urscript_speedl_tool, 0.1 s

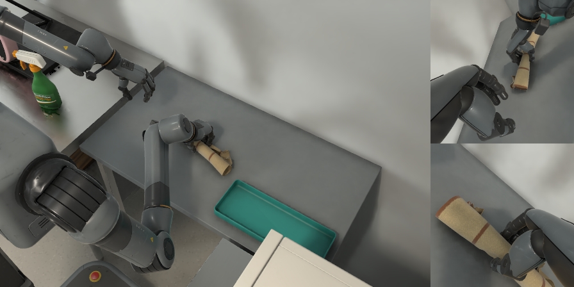R -62 1113 884, 2 100 0, 58 -1 82, 16, tips 17 27 124, 25 61 125, 6 59 124, -13 56 121. L -250 995 986, 1 100 0, -100 1 1, 34, tips 17 -21 123, 26 -72 125, 6 -72 124, -15 -72 121. Base. Camera 1131, 0 78 62, 100 0 0

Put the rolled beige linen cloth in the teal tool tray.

speedl(in_tool([0.000, 0.001, -0.063, 0.00, 0.00, 0.00]), a=5) # right
rq_move(217) # right
set_thumb([0.000, 0.000, 0.000]) # right
set_index([0.000, 0.000, 0.000]) # right
set_middle([0.000, 0.000, 0.000]) # right
set_ring([0.000, 0.000, 0.000]) # right
speedl(in_tool([0.000, 0.000, 0.000, 0.00, 0.00, 0.00]), a=5) # left
rq_move(163) # left
set_thumb([0.000, 0.000, 0.000]) # left
set_index([0.000, 0.000, 0.000]) # left
set_middle([0.000, 0.000, 0.000]) # left
set_ring([0.000, 0.000, 0.000]) # left
set_base([0.000, 0.000, 0.00])
